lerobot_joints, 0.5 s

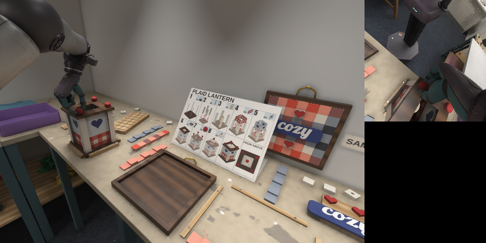R joints -21 55 51 57 -24 97 -131, 448 383 214, 26 6 -96, -94 -20 -26, 10, tips 15 28 124, 16 63 124, 6 43 72, -10 40 64, -22 39 58. Torso joints 676. Base. Camera 265 -339 466, 67 62 -41, 69 -72 4
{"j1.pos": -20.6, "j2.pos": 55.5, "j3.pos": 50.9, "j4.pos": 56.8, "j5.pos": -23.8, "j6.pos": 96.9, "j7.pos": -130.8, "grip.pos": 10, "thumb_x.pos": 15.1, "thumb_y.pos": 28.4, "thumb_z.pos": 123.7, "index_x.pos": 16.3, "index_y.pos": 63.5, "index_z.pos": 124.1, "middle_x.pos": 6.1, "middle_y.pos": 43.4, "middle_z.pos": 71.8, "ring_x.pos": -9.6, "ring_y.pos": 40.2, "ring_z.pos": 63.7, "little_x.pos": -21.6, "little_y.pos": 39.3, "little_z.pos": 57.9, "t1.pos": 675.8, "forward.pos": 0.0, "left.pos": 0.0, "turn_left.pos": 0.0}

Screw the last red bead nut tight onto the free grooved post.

{"j1.pos": -14.5, "j2.pos": 47.5, "j3.pos": 45.3, "j4.pos": 68.4, "j5.pos": -10.4, "j6.pos": 71.8, "j7.pos": -81.3, "grip.pos": 0, "thumb_x.pos": 20.9, "thumb_y.pos": 68.2, "thumb_z.pos": 105.2, "index_x.pos": 22.0, "index_y.pos": 30.7, "index_z.pos": 107.8, "middle_x.pos": 6.2, "middle_y.pos": 43.5, "middle_z.pos": 66.1, "ring_x.pos": -9.5, "ring_y.pos": 40.1, "ring_z.pos": 58.2, "little_x.pos": -20.4, "little_y.pos": 39.9, "little_z.pos": 54.3, "t1.pos": 675.8, "forward.pos": 0.1, "left.pos": 0.1, "turn_left.pos": 0.0}
